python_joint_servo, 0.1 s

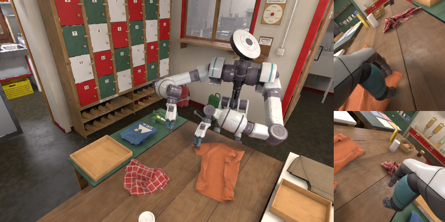R joints 82 65 -40 115 59 -77 34, 726 -343 176, 0 -1 -100, 99 12 0, 21, tips 21 29 153, 22 87 155, 9 54 93. L joints 93 13 -81 113 26 -100 83, 617 -174 21, 0 0 -100, -100 5 0, 39, tips 21 -28 153, 30 -88 155, 6 -88 155. Torso joints 350. Base. Camera 1667 4 902, -80 -32 -51, -38 92 2
right.servo_j([1.436, 1.128, -0.707, 2.016, 1.027, -1.341, 0.602])
right.gripper.move(0.021)
right.move_thumb(0.021, 0.029, 0.153)
right.move_index(0.022, 0.087, 0.155)
right.move_middle(0.009, 0.054, 0.093)
left.servo_j([1.620, 0.236, -1.410, 1.964, 0.446, -1.749, 1.457])
left.gripper.move(0.039)
left.move_thumb(0.021, -0.028, 0.153)
left.move_index(0.030, -0.088, 0.155)
left.move_middle(0.006, -0.088, 0.155)
torso.move(0.350)
base.move(0.000, 0.000, 0.000)

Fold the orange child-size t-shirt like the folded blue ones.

right.servo_j([1.436, 1.128, -0.707, 2.014, 1.027, -1.341, 0.601])
right.move_index(0.022, 0.086, 0.155)
right.move_middle(0.008, 0.054, 0.093)
left.servo_j([1.617, 0.235, -1.411, 1.958, 0.452, -1.746, 1.454])
left.gripper.move(0.035)
left.move_thumb(0.021, -0.031, 0.153)
left.move_index(0.030, -0.083, 0.155)
left.move_middle(0.006, -0.084, 0.155)
